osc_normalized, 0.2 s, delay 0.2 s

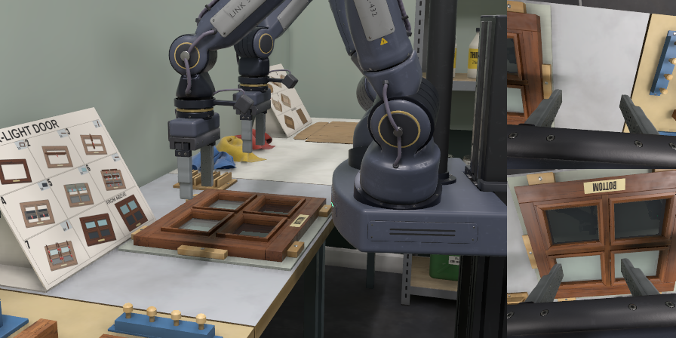R 355 -100 188, 1 -1 -100, 21 98 -1, 80. L 415 263 182, 0 0 -100, 21 98 0, 80. Base. Camera 201 1331 460, 11 -97 -22, -99 -11 -1

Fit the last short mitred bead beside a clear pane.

[-0.059, -0.009, 0.064, 0.018, -0.003, 0.000, -0.46, 0.000, 0.000, 0.000, 0.000, 0.000, 0.000, -0.46, 0.000, 0.000, 0.000]
